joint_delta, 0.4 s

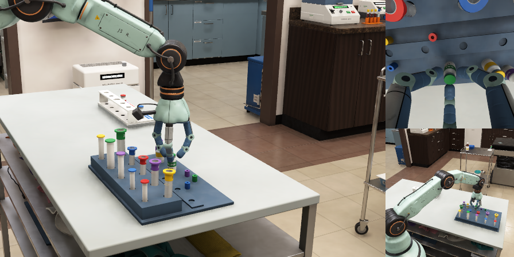R joints 29 59 53 3 62 -84, 581 -325 58, 1 0 -100, 59 81 0, 25, tips 0 -20 147, 18 10 146, -18 10 147. Torso joints 302. Base. Camera 6 -1468 540, 46 83 -31, 88 -48 2

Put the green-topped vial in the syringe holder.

R500501501500496500475t500508500i494497500m508495500
